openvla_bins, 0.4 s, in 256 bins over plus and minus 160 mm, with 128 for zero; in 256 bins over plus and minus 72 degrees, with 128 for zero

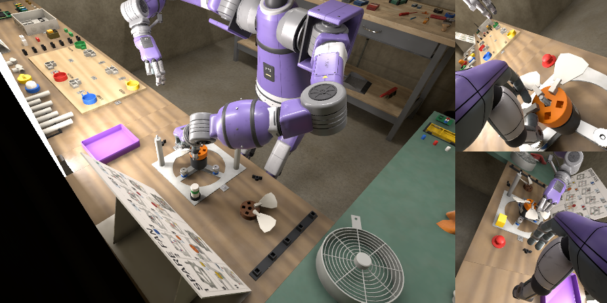R -256 -271 1028, -5 72 70, 47 63 -62, 70, tips 15 4 125, 24 89 125, 6 89 125, -10 40 66. L -122 2 918, -11 68 72, 51 66 -55, 10, tips 17 -28 106, 18 -63 108, 6 -43 69, -10 -41 61. Base. Camera 727, 4 -72 -70

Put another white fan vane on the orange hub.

128 128 128 128 128 128 186 128 128 128 128 128 128 128 128 128 128 128 128 129 117 117 128 127 127 33 128 128 128 128 128 128 128 128 130 128 128 130 128 128 128
